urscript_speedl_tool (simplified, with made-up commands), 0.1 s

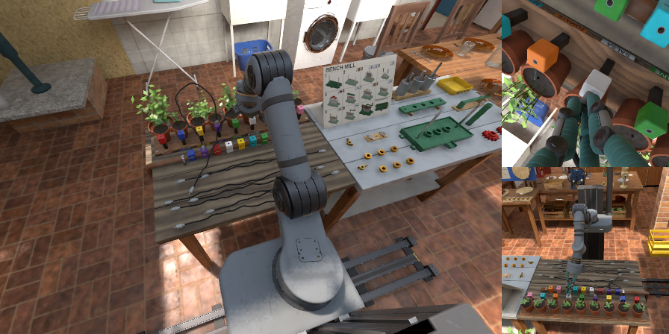R 6 664 800, 6 81 58, -7 59 -81, 11. Base. Head -17 54. Camera 789, 0 81 59, 100 0 0

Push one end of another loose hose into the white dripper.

speedl(in_tool([0.000, 0.000, 0.000, 0.00, 0.00, 0.00]), a=5)
rq_move(255)
set_base([0.000, 0.000, 0.00])
set_head([0.00, 0.00])
